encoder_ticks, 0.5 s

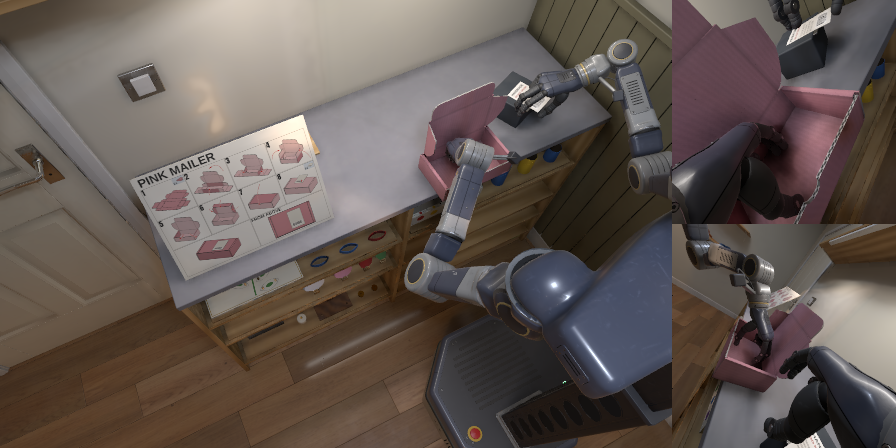R joints 37 48 -22 62 79 -98 -75, 557 -232 958, 11 39 -91, 26 88 41, 64, tips 15 8 124, 24 86 125, 6 87 125, -10 40 66, -21 39 60. L joints 12 40 -56 82 22 -69 18, 538 -24 857, 0 0 -100, -87 50 0, 64, tips 15 -7 124, 24 -87 125, 6 -85 125, -10 -40 66, -21 -39 59. Torso joints 591. Base. Camera -21 584 1961, 44 -17 -88, -43 -90 -4
2463,2595,1800,2751,2945,929,1197,64,15,8,124,24,86,125,6,87,125,-10,40,66,-21,39,60,2181,2499,1407,2987,2304,1267,2249,64,15,-7,124,24,-87,125,6,-85,125,-10,-40,66,-21,-39,59,591,0,0,2048

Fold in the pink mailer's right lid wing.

2346,2777,1820,2378,2990,940,1001,64,15,7,124,24,86,125,6,87,125,-10,40,66,-21,39,60,2181,2490,1404,2972,2299,1281,2245,65,15,-7,124,24,-87,125,6,-88,126,-9,-40,66,-21,-39,59,590,0,0,2048
